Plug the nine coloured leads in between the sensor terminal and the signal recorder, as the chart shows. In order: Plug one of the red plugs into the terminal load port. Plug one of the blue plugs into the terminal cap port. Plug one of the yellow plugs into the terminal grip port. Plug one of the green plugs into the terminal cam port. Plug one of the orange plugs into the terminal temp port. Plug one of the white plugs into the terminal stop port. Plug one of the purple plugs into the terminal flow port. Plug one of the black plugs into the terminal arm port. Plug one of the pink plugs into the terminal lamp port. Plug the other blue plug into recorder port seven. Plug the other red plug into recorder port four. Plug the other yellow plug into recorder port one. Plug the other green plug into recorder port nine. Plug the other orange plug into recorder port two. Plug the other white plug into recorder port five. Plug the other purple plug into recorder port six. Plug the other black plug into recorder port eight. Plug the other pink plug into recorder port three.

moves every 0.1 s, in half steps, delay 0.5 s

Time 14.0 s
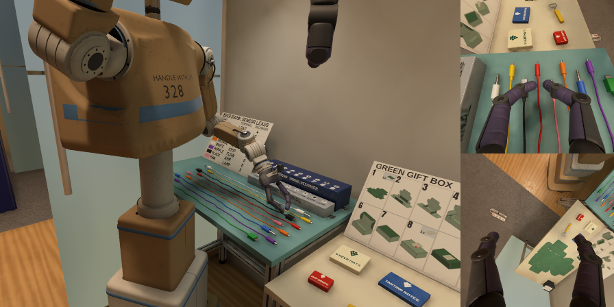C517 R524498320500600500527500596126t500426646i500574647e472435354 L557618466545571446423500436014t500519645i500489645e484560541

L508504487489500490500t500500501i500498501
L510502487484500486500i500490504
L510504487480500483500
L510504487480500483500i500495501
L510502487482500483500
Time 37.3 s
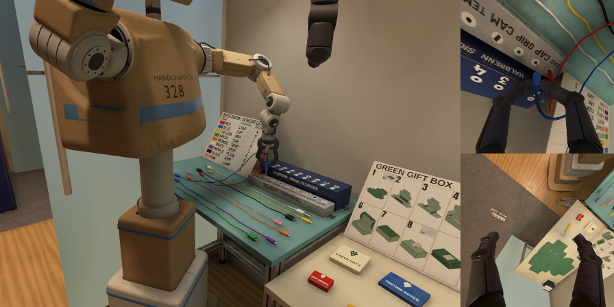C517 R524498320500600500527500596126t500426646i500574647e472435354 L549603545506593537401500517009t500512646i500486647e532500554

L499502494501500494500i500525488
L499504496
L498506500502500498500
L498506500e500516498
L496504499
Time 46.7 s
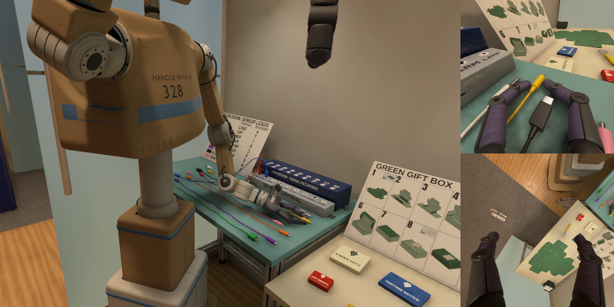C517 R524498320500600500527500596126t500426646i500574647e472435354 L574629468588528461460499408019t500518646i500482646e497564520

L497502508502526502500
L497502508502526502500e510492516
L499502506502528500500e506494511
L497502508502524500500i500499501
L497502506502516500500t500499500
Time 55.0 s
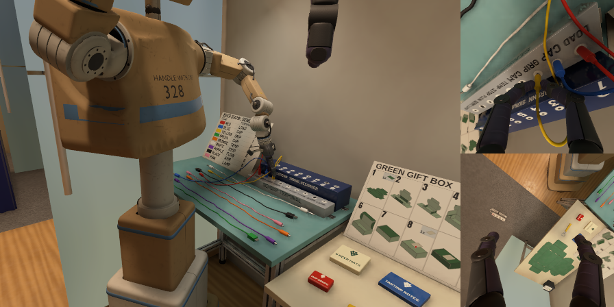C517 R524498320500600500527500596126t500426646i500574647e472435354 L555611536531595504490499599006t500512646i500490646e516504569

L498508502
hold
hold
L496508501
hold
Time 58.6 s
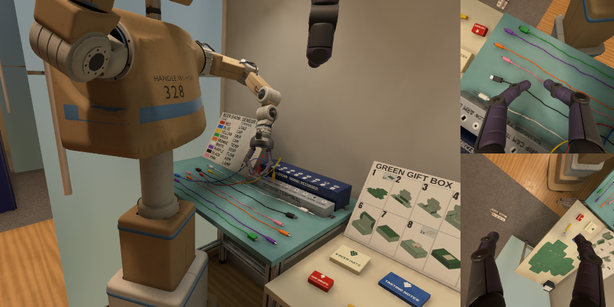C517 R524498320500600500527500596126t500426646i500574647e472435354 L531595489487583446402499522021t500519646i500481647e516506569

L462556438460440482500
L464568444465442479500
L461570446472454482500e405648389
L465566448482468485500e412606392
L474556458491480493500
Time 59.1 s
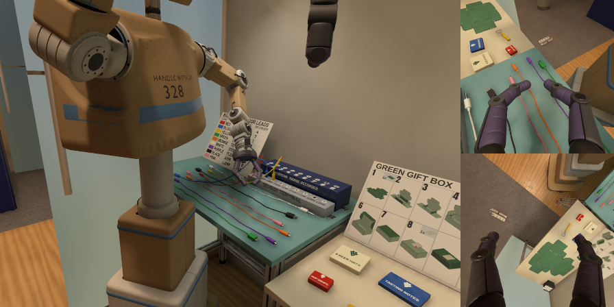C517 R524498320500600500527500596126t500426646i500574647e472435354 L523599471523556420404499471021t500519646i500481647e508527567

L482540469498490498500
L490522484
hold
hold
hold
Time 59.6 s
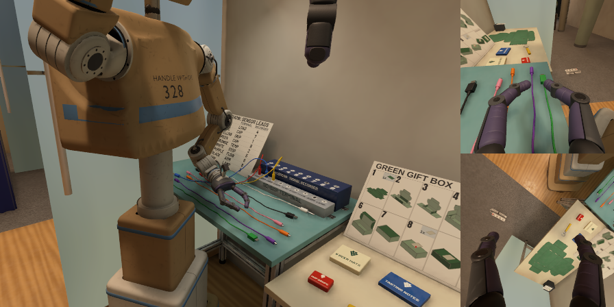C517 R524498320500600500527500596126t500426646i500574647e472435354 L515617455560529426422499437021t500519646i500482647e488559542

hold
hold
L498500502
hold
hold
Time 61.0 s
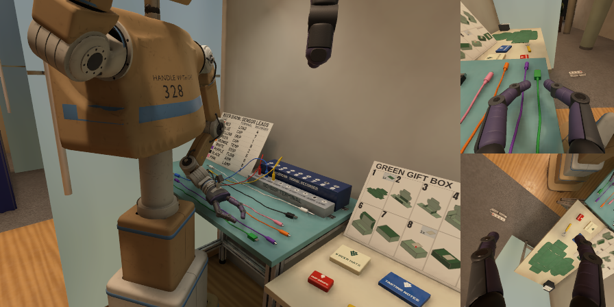C517 R524498320500600500527500596126t500426646i500574647e472435354 L514620453561530427423500436023t500520646i500480647e486561538

L515522480
L508522489
L501514496
L500508500
hold
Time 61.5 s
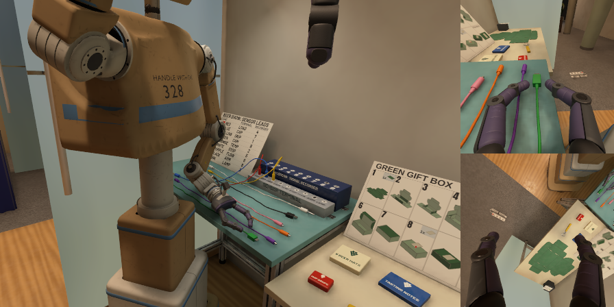C517 R524498320500600500527500596126t500426646i500574647e472435354 L521625445562529427423500436026t500521646i500479647e487564529

hold
hold
Lt500495500i500505500
hold
Lt500495500
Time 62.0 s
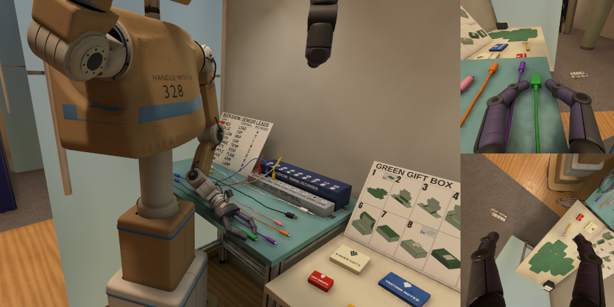C517 R524498320500600500527500596126t500426646i500574647e472435354 L523628442562529427424500436026t500521646i500479647e485565526

L498506502t500494500i500506500
Lt500494499i500506499
Lt500493499i500507499
L498496502t500493499i500508499
L497482504t500493499e516494512
L499458506t500492497i500512496e527488526
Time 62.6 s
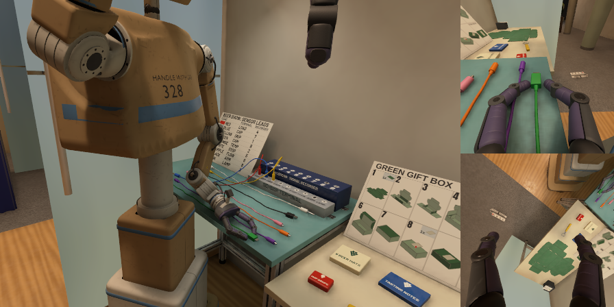C517 R524498320500600500527500596126t500426646i500574647e472435354 L523628442562529427424500436021t500519647i500481647e485565526

L502438512498500498500t500482491i500526487e534480543
L509434522500516500500t500478489i500532483
L517442533506540503500t500476487i500536480
L523448540509560505500t500474485i500539476
L524454544511568506500t500471483i500542472
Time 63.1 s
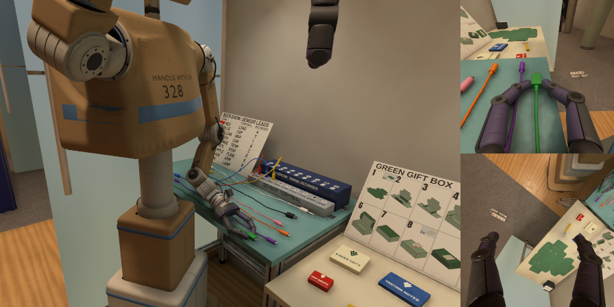C517 R524498320500600500527500596126t500426646i500574647e472435354 L523626442561530427423500436014t500514647i500483648e488564529

L522460542514570504500t500469481i500546468
L521462539516572504500e589388525
L519464537518572503500e581400500
L521466537520572499500e574412480
L521466535521570497500e568424461
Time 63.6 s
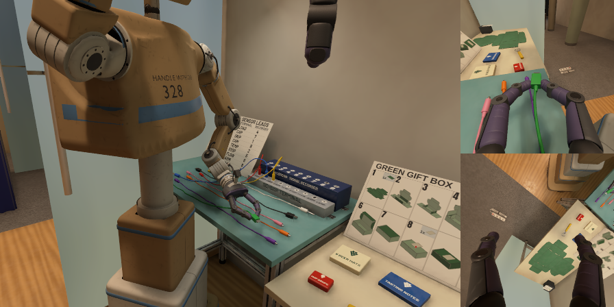C517 R524498320500600500527500596126t500426646i500574647e472435354 L526611449536535414408501461011t500512646i500484647e511545549

L521468533521570495500e567432443
L522466531519570493500e565440425
L520466529520568491500e556446417
L518466527520570487500e550450404
L516468529519570482500e543456399
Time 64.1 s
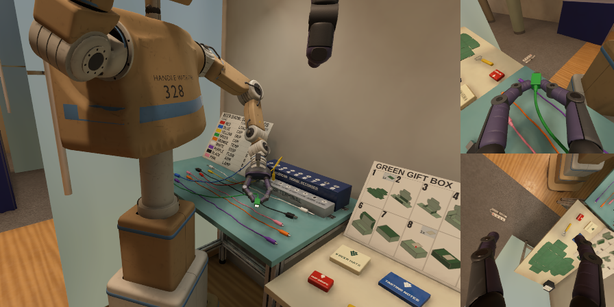C517 R524498320500600500527500596126t500426646i500574647e472435354 L530603459480549415403502524011t500512646i500484647e530520549

L516468529517570480500e533456394
L516470531515566478500e524454402
L516472533512566475500e514460415
L515476537510568473500e506464428
L515480538506568471500e501466450
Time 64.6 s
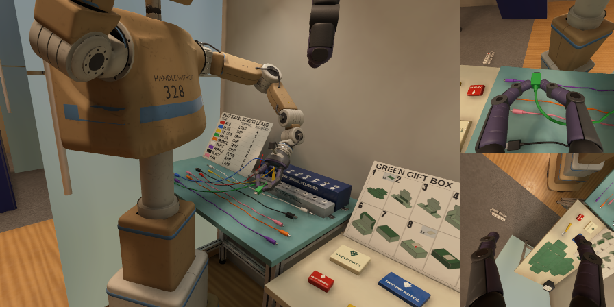C517 R524498320500600500527500596126t500426646i500574647e472435355 L535596468443565450435501576011t500512646i500484647e544506530

L516484541503566468500e504462474
L516486543499564467500e501458496
L516488547495562467500e497466520
L515492551491562466500t500472484i500543472e494472540
L517494553485562465500t500477488i500537479e489480561
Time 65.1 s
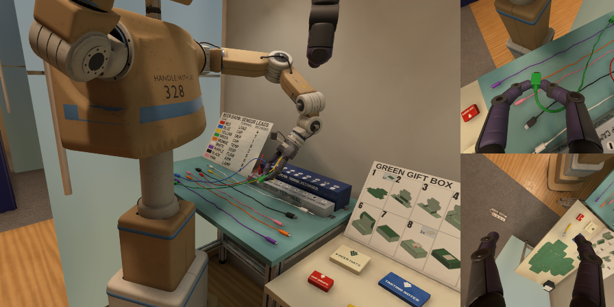C517 R524498320500600500527500596126t500426646i500574647e472435355 L540590478443582493490501599011t500512646i500484647e547495514

L518494555481558467500t500480490i500534482e482490584
L520494559476556468500t500485493i500526487e470502611
L523494564472556470500i500525488e451516632
L525494568468554471500t500483492i500527487e424530651
L529498577463552475500t500480490i500531484
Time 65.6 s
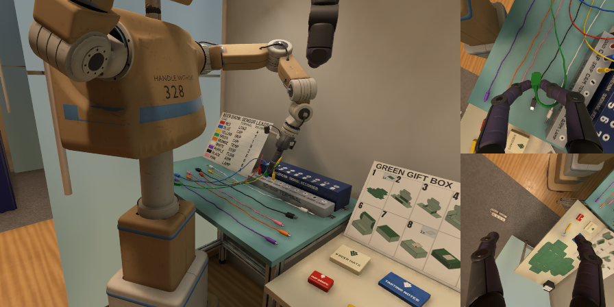C517 R524498320500600500527500596126t500426646i500574647e472435354 L545588491474596513547500588011t500512646i500484647e546487523

L536502590461550478500t500477488i500535480
L537520594468538483500t500474486i500539477
L538548588483520490500t500472484i500542473
L531566567t500469481i500545469
L519572539
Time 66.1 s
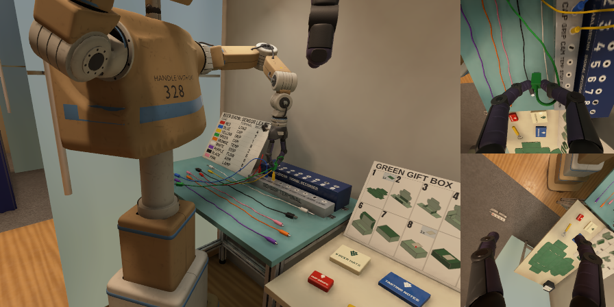C517 R524498320500600500527500596126t500426646i500574647e472435354 L553587507504600493584501554012t500512646i500484647e528491559

L508560517
L499544506
L496524499
L496508497t500472483i500543472
Lt500477488i500536480
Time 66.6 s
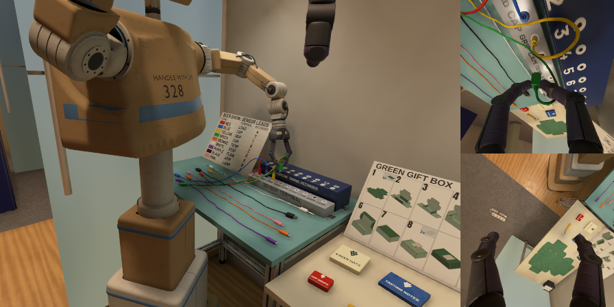C517 R524498320500600500527500596126t500426646i500574647e472435354 L562599528509596473594500533011t500512646i500484647e518498569

Lt500483492i500528486
Lt500485494i500525489
hold
hold
L496494497
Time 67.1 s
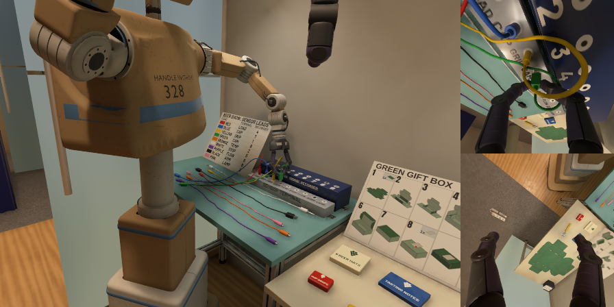C517 R524498321500600500527500596126t500426646i500574647e472435354 L563607529510596473594500534011t500512645i500484647e520501567

hold
L496496497
hold
hold
hold
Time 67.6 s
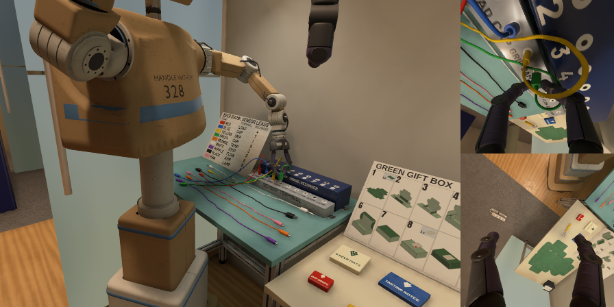C517 R524498320500600500527500596126t500426646i500574647e472435354 L563607529510596473594500534012t500513646i500484647e520501567

L500500500500500502500
L502504500
L500506500500500502500
L498506500
L498506500
L496504499
L496502499
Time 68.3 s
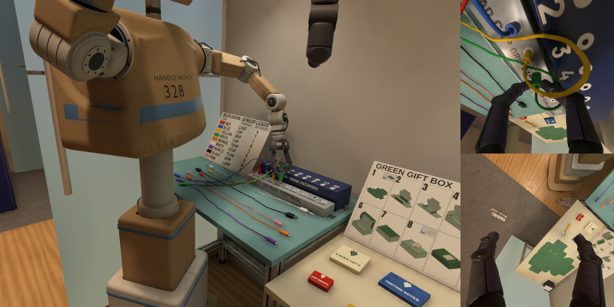C517 R524498320500600500527500596126t500426646i500574647e472435354 L563608529509596473594501534012t500513646i500484647e521502566

L496502499
L498502500
Lt500481491i500529486
Lt500478489i500533482
Lt500475486i500537478
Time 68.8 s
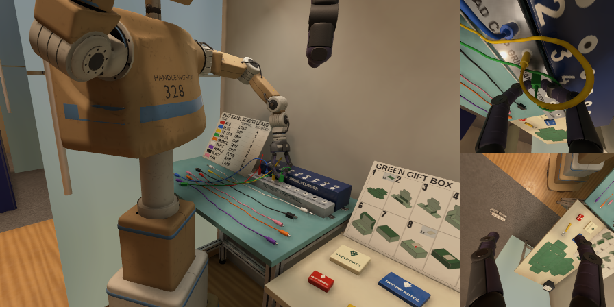C517 R524498320500600500527500596126t500426646i500574647e472435354 L563610529508596473594501534012t500513646i500484647e521503565

Lt500473485i500541475
Lt500470482i500544471
L496500499t500469481i500545469
L496504499501500494500
L494510499503500490500
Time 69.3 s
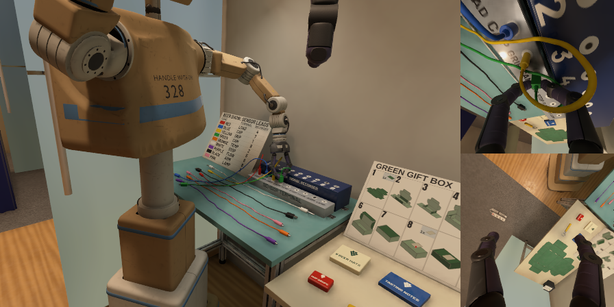C517 R524498320500600500527500596126t500426646i500574647e472435354 L563610529508596473594501534012t500512646i500484647e522503565

L494510501506500489500
L496510501503500490500
L496510501503500494500
L498510502
L497510504
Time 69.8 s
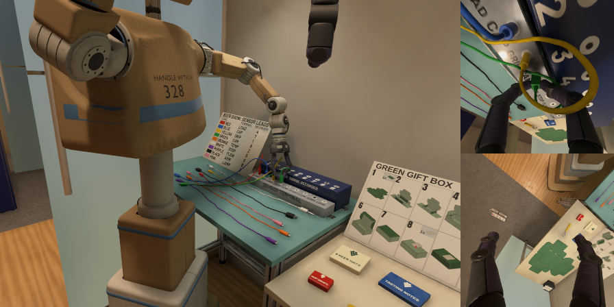C517 R524498320500600500527500596126t500426646i500574647e472435354 L563611529511596473594499534011t500511645i500484647e521503566

hold
L497510504
hold
hold
L497510504
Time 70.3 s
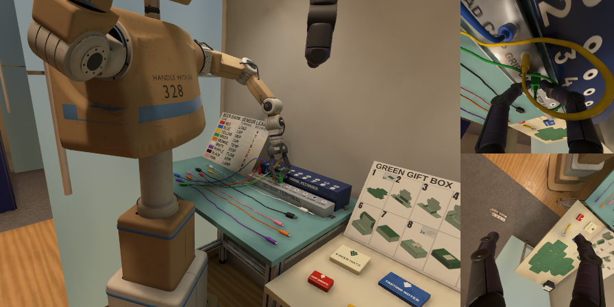C517 R524498320500600500527500596126t500426646i500574647e472435354 L563612529516596475594493533011t500511645i500484647e520504567

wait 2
L498508502t500473484i500543472
L498506502t500485492i500528485
L498504502t500501499i500507497
L497500504t500508501i500497500e493508503
L497486506t500509501i500496500e489502508
L495466507t500508501i500496500e484488514
L491442505t500506501i500498500e479474519
L486426498502496500500
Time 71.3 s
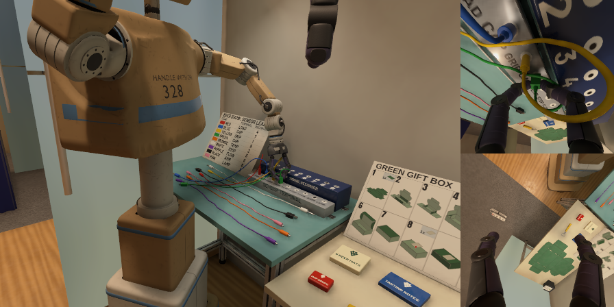C517 R524498320500600500527500596126t500426646i500574647e472435354 L563612529516596476594493533012t500513645i500484647e520504567

L483430475507474505500t500499500
L482442457515450510500
L485456447518438513500t500498500i500501500
L490470446518436515500
L490480446516438516500t500499500
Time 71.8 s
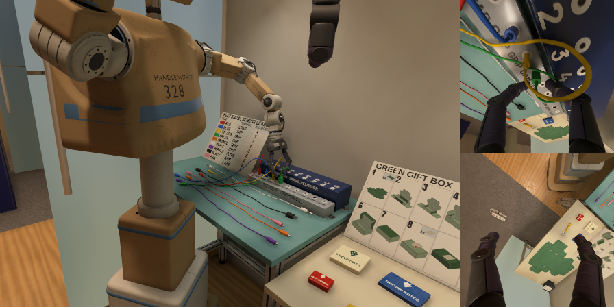C517 R524498321500600500527500596126t500426646i500574647e472435354 L561602530517596476593492535026t500523646i500480647e514500571

L487486448514436518500e579486416
L487490450511434522500e569488415
L488494454509436522500e558496419
L488498456507438521500e544504430
L488500456505436523500e536500434
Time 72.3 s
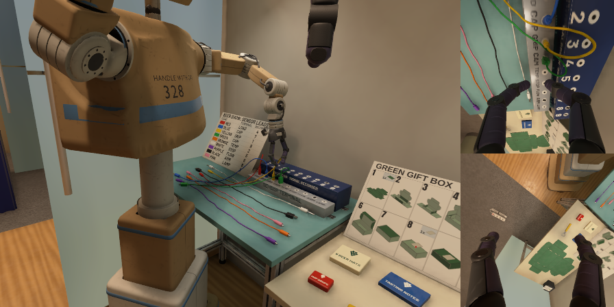C517 R524498320500600500527500596126t500426646i500574647e472435354 L558593520514599496569493572023t500521646i500481647e526497561

L488502458501436524500e526496445
L490502460497436522500e520502462
L491502462495436521500
L491504464493436521500
L489504466491438521500
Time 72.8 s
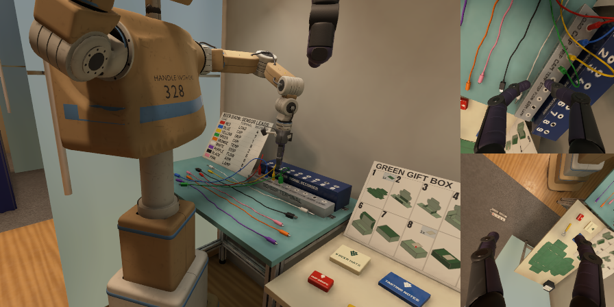C517 R524498320500600500527500596126t500426646i500574647e472435355 L555591507493600507518495598023t500520646i500481647e540496542

L489504466487438518500
L489504464486436516500
L487504466484436516500
L485504465482436514500
L485504465478438511500
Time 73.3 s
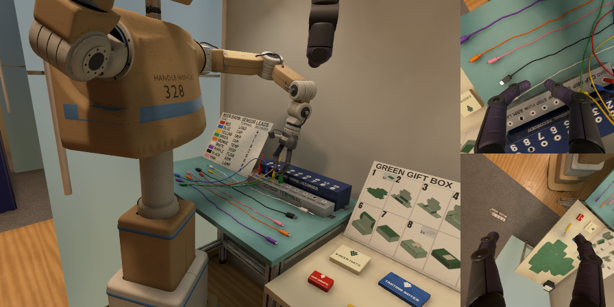C517 R524498320500600500527500596126t500426646i500574647e472435354 L553593497472596493461495592023t500520646i500481647e542499538

L487504466477438509500
L485506463477436507500
L483508461477436503500
L483510461476438501500
L482516459474436496500
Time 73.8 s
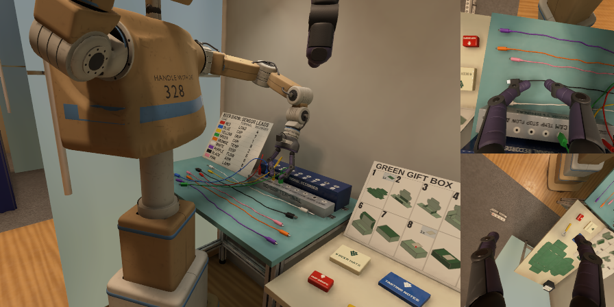C517 R524498320500600500527500596126t500426646i500574647e472435354 L550594486471588462417496555023t500520646i500481647e535508549

L481520461477436495500
L481524461477434493500e460548510
L484528459477436489500
L482538459478434487500
L481546463480438485500
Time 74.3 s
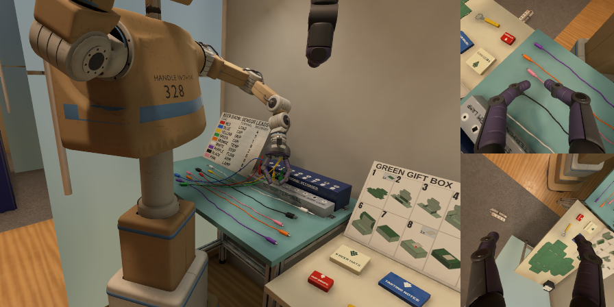C517 R524498320500600500527500596126t500426646i500574647e472435354 L547598474502575434400498495023t500520646i500481647e521517562

L481552465486448486500
L483552465492462489500
L484546467497478493500
L488536472e484542453
L492520485e498520473
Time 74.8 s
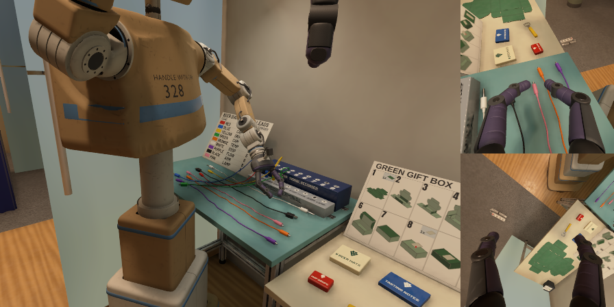C517 R524498320500600500527500596126t500426646i500574647e472435354 L545606464542561433416499446023t500520646i500481647e510537558

Le502508488
hold
hold
L498498500
hold
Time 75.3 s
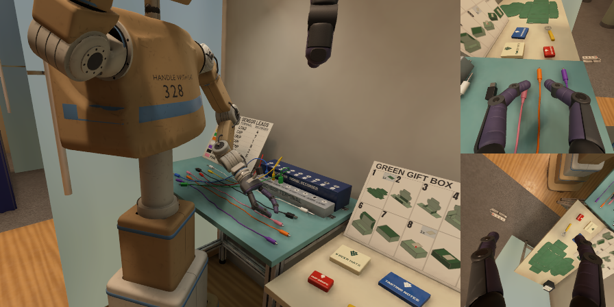C517 R524498320500600500527500596126t500426646i500574647e472435354 L542618456560555442430500428023t500520646i500481647e502552546

L501502496t500495500i500505500
L507508491
L512516484t500495500i500505500
L515524480498500498500t500497499i500505499
L513528482t500487495i500518492
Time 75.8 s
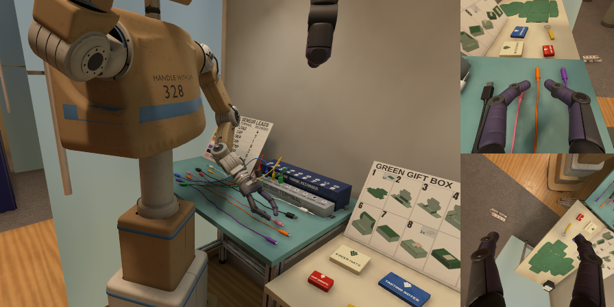C517 R524498320500600500527500596126t500426646i500574647e472435354 L542618456560555442430500428023t500520646i500481647e502552546

L508526489t500494498i500508497
L505522495t500488495i500516492
L502516498t500505502i500493503
L503508496
L507504491497500495500t500506503i500492504
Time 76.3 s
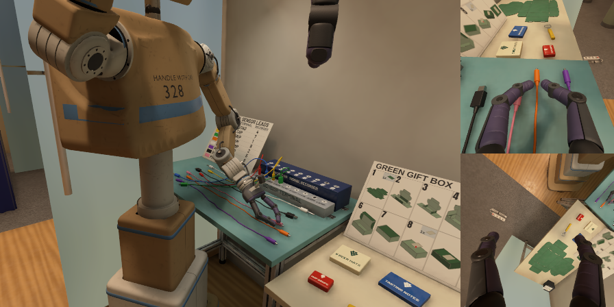C517 R524498320500600500527500596126t500426646i500574647e472435354 L546623452561554441430500428004t500511645i500491645e502555540

L514502486493500493500
L514500486491500491500
L514502486491500491500
L512506486491500491500
L507506491493500493500
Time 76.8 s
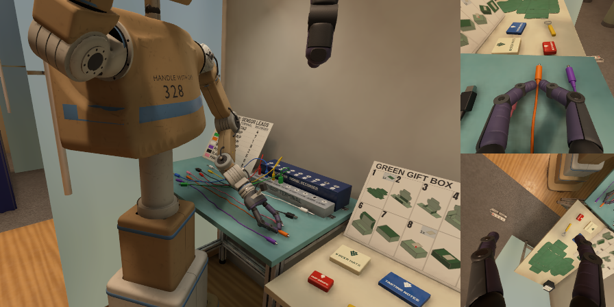C517 R524498320500600500527500596126t500426646i500574647e472435354 L548628450562551440430500428007t500512646i500489646e502557536

L503506496
hold
hold
L500504502
Lt500502501
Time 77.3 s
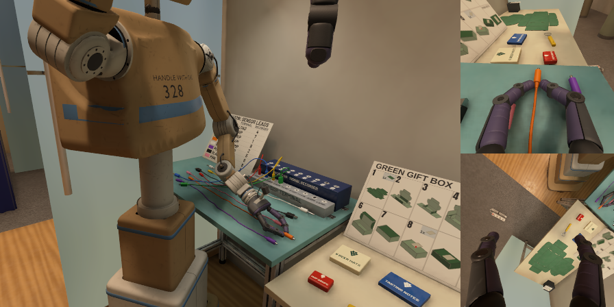C517 R524498320500600500527500596126t500426646i500574647e472435354 L551628446565542437430500428007t500512646i500488647e500560530

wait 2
L497500504t500507501i500495500
L497496504502500498500t500510501i500492500
L500498498499500496500t500511500
L503498494493500493500i500497500
L505500495491500491500t500502500
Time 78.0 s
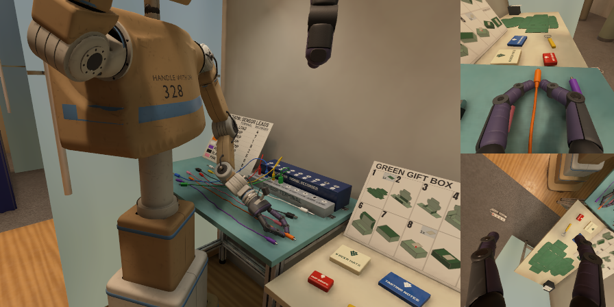C517 R524498320500600500527500596126t500426646i500574647e472435354 L552628446565542436430499428007t500512646i500488647e500560530

L505500493491500491500
L505500493491500491500t500497500
L505500495491500491500t500496500
L502502498
L500504500i500502500
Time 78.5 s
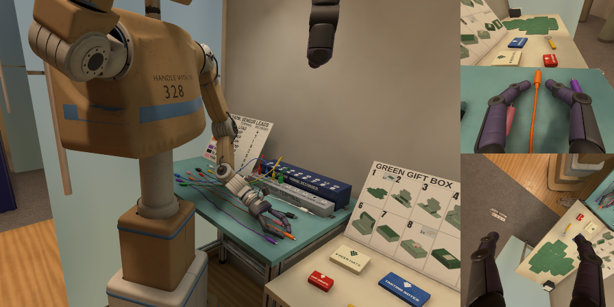C517 R524498320500600500527500596126t500426646i500574647e472435354 L552628445566538435430500428026t500523646i500481647e498562527

Lt500496498i500507498
Lt500494498i500509497
Lt500495498i500506498
Li500502499
Lt500498500i500498501
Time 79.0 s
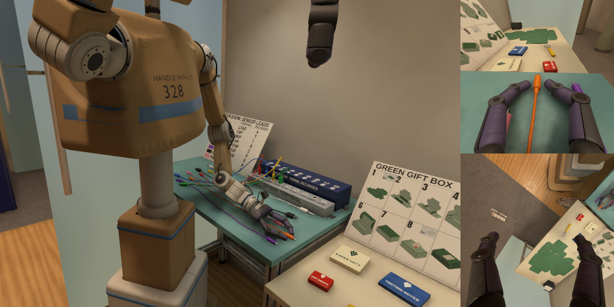C517 R524498320500600500527500596126t500426646i500574647e472435354 L554628444569528433430500429021t500519646i500482646e495564521

Lt500501501i500494502
hold
hold
hold
hold
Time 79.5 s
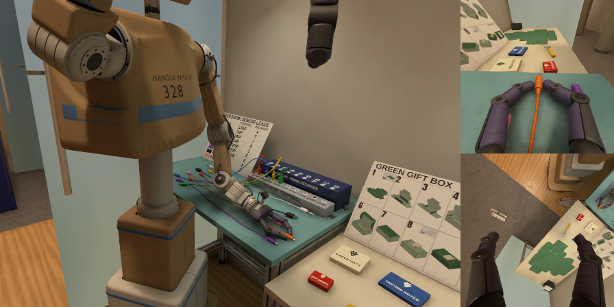C517 R524498320500600500527500596126t500426646i500574647e472435354 L554629443569528433430500429012t500517645i500488644e495564521

hold
L497506504i500501500
L497508504t500496499i500507498
Lt500489496i500516494
Lt500483493i500525489
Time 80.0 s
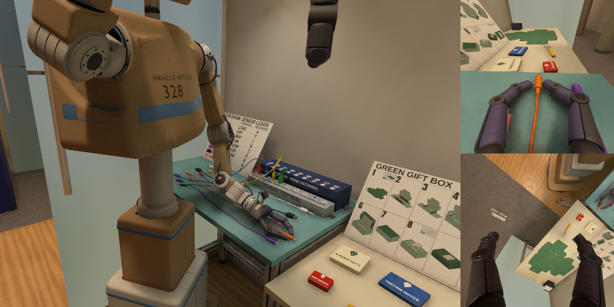C517 R524498320500600500527500596126t500426646i500574647e472435354 L554629444569528433430500428018t500518646i500483646e495564521

L499508504t500482492i500522489
L501506506t500481492
L499492504502500500500e513494508
L500472502
L501446504i500520490
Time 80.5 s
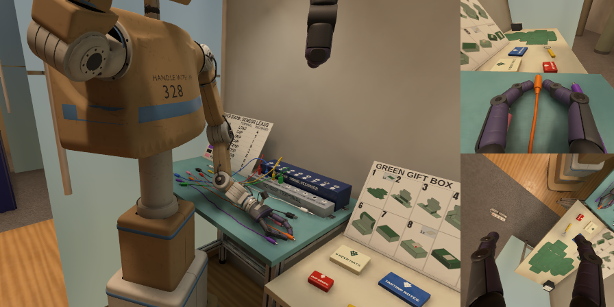C517 R524498320500600500527500596126t500426646i500574647e472435354 L554629443569528433430499429008t500516645i500491644e495564520

L502432516502506500500t500488495i500514494
L507424535507526505500t500490496i500511496
L513424550517546510500t500488495i500514494
L515428561524556514500t500486494i500517492e596368607
L515436563528560514500t500485493i500520490e583362581
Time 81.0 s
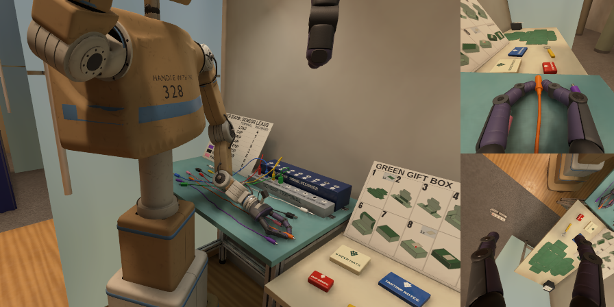C517 R524498320500600500527500596126t500426646i500574647e472435354 L554625443568529433430500428007t500514645i500491644e498562526

L515440561533560513500t500483492i500522488
L514442559539558510500
L512450556542556506500t500482492i500523488
L514452557544554502500
L516456559547552499500
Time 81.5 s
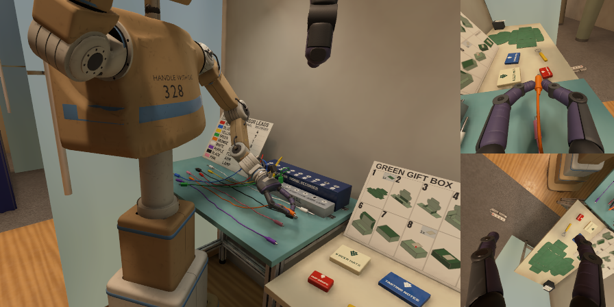C517 R524498320500600500527500596126t500426646i500574647e472435354 L556607454542543420411502454007t500514645i500490644e518536552

L514464559549548495500
L514468561552546491500e550430451
L513476565553544485500
L515482567553540479500
L512486568554536475500
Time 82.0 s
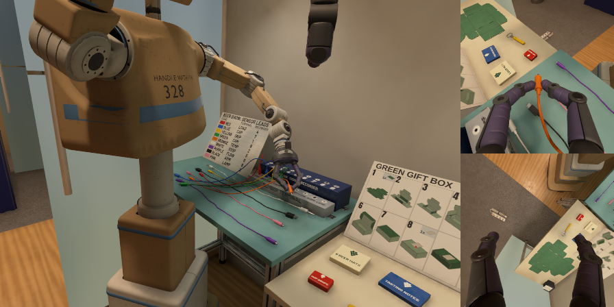C517 R524498320500600500527500596126t500426646i500574647e472435354 L559595469502572431400506503006t500514645i500491644e529511555

L512490572553534469500
L511494576551532467500
L512498587552528463500e509480483
L515508593548524460500e503490490
L516534587530516472500
